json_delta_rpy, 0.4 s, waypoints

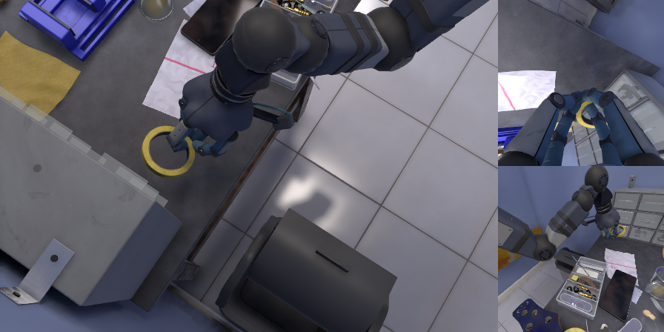R 450 -267 816, 38 -22 -90, 84 -31 44, 11, tips 0 -5 147, 10 1 147, 0 21 147, -10 1 147. Camera 578 -80 1561, -18 -12 -98, -56 83 0

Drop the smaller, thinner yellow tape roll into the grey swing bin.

{"arm": {"position": {"x": 1.1, "y": 3.3, "z": -0.3}, "rotation": {"roll": -0.6, "pitch": 0.2, "yaw": 1.2}, "grip": 0.00, "thumb": {"thumb_x": 0.0, "thumb_y": 3.0, "thumb_z": -2.2}, "index": {"index_x": -4.9, "index_y": 1.0, "index_z": -3.3}, "middle": {"middle_x": 0.1, "middle_y": -6.7, "middle_z": -2.6}, "ring": {"ring_x": 4.7, "ring_y": 0.9, "ring_z": -2.4}}}
